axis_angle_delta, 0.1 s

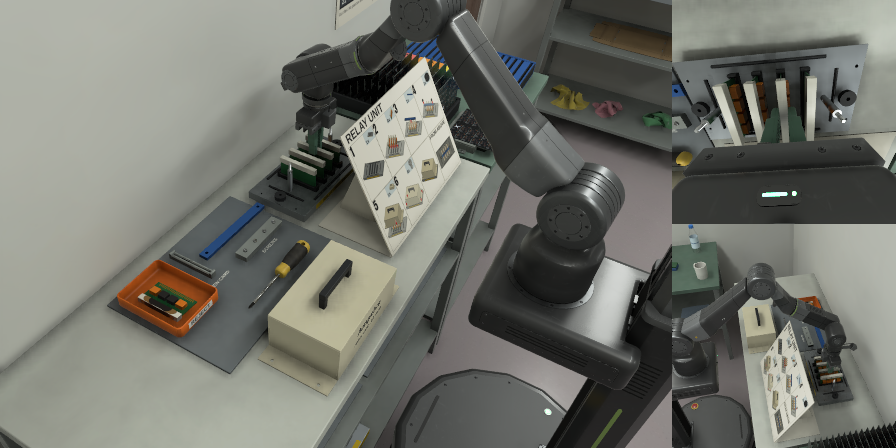R 680 -140 83, -1 0 -100, -1 -100 0, 11. Base. Camera 74 901 934, 34 -66 -68, -87 -50 5

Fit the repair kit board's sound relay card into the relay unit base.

position: 0.0 0.0 0.2; rotation: 0.30 0.95 0.00 0.1; gripper: 2.6
base: 0.0 0.0 0.0
